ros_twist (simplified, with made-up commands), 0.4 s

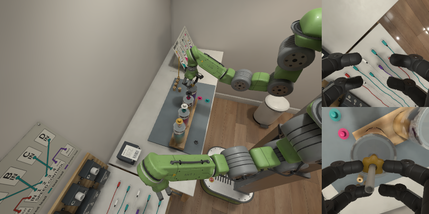R 508 -262 248, 0 0 -100, 41 91 0, 22, tips 19 -22 130, 18 17 130, -18 11 128, -18 -11 128. L 485 406 305, 0 0 -100, -71 71 0, 35, tips 18 25 130, 18 -25 130, -18 -25 130, -18 25 130. Base. Camera 388 485 1022, 27 -53 -81, -93 -34 -8

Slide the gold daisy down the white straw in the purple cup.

right_twist: {linear: {x: 0.001, y: 0.002, z: -0.019}, angular: {x: 0.00, y: 0.00, z: 0.00}}
right_gripper: {position: 0.008}
right_thumb: {thumb_x: 0.000, thumb_y: 0.000, thumb_z: 0.000}
right_index: {index_x: 0.000, index_y: 0.000, index_z: 0.000}
right_middle: {middle_x: 0.000, middle_y: 0.000, middle_z: 0.000}
right_ring: {ring_x: 0.000, ring_y: 0.000, ring_z: 0.000}
left_twist: {linear: {x: 0.000, y: 0.000, z: 0.000}, angular: {x: 0.00, y: 0.00, z: 0.00}}
left_gripper: {position: 0.035}
left_thumb: {thumb_x: 0.000, thumb_y: 0.000, thumb_z: 0.000}
left_index: {index_x: 0.000, index_y: 0.000, index_z: 0.000}
left_middle: {middle_x: 0.000, middle_y: 0.000, middle_z: 0.000}
left_ring: {ring_x: 0.000, ring_y: 0.000, ring_z: 0.000}
cmd_vel: {linear: {x: 0.000, y: 0.000}, angular: {z: 0.000}}
